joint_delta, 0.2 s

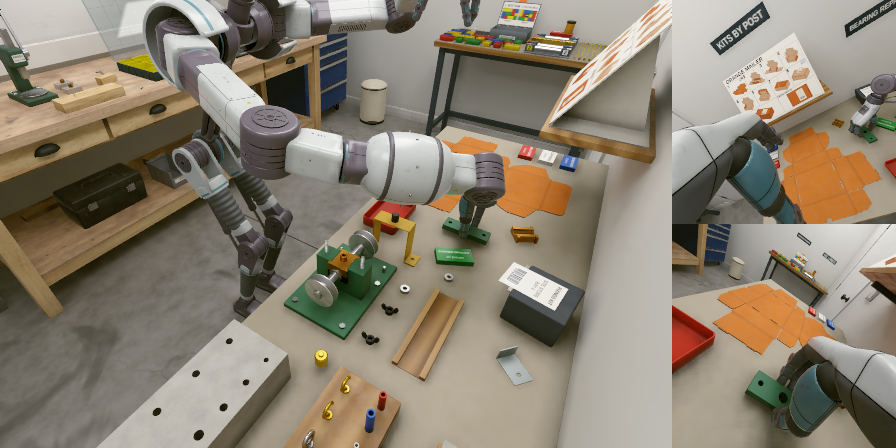R joints 102 33 -88 60 118 -62 -66, 875 -160 30, 0 1 -100, 15 99 1, 34, tips 22 30 153, 33 84 154, 9 84 155. L joints 111 42 -48 114 68 -112 57, 660 164 462, 0 0 -100, -100 0 0, 119, tips 22 14 152, 30 -130 154, 6 -130 154. Torso joints 477. Base. Camera 876 -1007 656, -32 71 -63, 91 42 0

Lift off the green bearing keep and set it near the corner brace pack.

R501502499503500501501485t503526493i499488497m499487496 L499501500501500500500500 B500500500
